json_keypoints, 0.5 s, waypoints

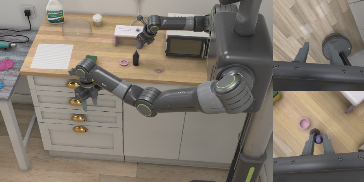R 443 -554 132, 34 -28 -90, -64 -77 0, 20. L 624 -21 195, 0 0 -100, -63 -78 0, 46. Camera 351 1116 1379, 5 -72 -69, -100 -8 2
{"right": {"points": [402.0, -520.4, 239.9, 455.5, -538.9, 132.1, 429.8, -570.0, 132.3]}, "left": {"points": [624.6, -20.7, 314.9, 603.6, -46.5, 195.1, 644.7, 4.7, 194.8]}}

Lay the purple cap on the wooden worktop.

{"right": {"points": [326.7, -521.2, 174.9, 373.8, -547.2, 67.2, 361.1, -562.7, 67.2]}, "left": {"points": [623.0, -21.1, 315.4, 602.2, -46.9, 195.6, 643.4, 4.1, 195.3]}}
